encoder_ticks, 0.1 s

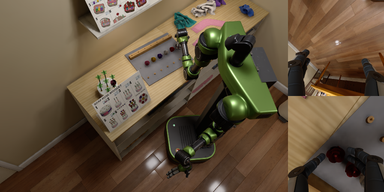R joints 84 7 108 -11 -77 -165, 112 -696 866, 0 0 -100, 17 99 0, 54, tips 0 -36 145, 12 35 146, -12 35 146. L joints 33 -23 126 -28 -108 -33, 281 427 805, 33 34 -88, -94 6 -33, 126, tips 0 75 145, 12 -74 147, -12 -74 147. Torso joints 605. Base. Camera 546 596 2367, -4 -46 -88, -100 8 1
3001,2125,3281,1926,1177,170,54,0,-36,145,12,35,146,-12,35,146,2424,1785,3477,1730,814,1667,126,0,75,145,12,-74,147,-12,-74,147,605,0,0,2048

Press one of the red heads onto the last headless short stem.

3001,2124,3280,1926,1180,170,52,0,-33,145,12,33,146,-12,32,146,2424,1785,3477,1730,814,1667,126,0,75,145,12,-74,147,-12,-74,147,605,0,0,2048
